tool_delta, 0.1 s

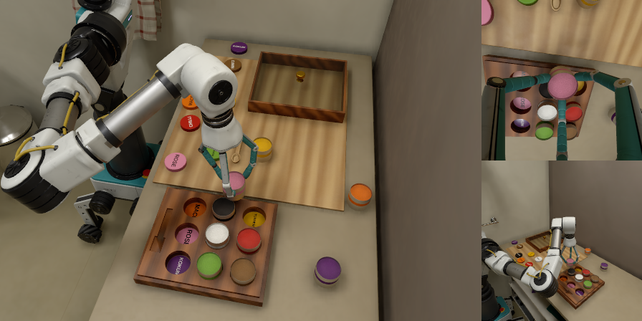R -23 753 554, 11 99 0, 84 -10 -53, 47, tips 0 -28 198, 26 16 199, -26 16 199. Base. Camera 870, 0 78 63, 100 1 0

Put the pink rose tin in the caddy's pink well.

R434478494501499500485t500526492i460479483m540478483 B500500500
